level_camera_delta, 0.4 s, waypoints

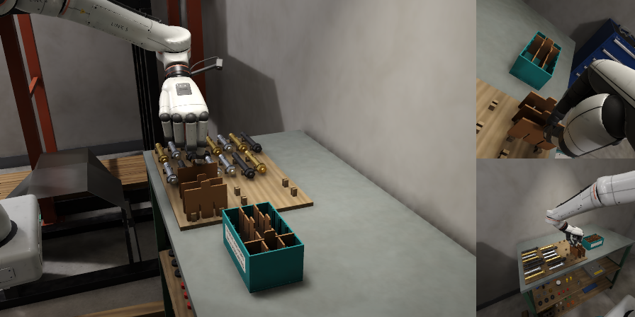R -109 414 974, 2 100 -7, 24 -7 -97, 0, tips 21 56 176, 24 74 177, 9 63 90, -14 60 80, -31 60 72. Base. Camera 553, -1 40 92, 100 3 0

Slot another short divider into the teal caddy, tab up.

R510425485500500500500t502512496i501488496m500500500r500501500l501500500 B500500500
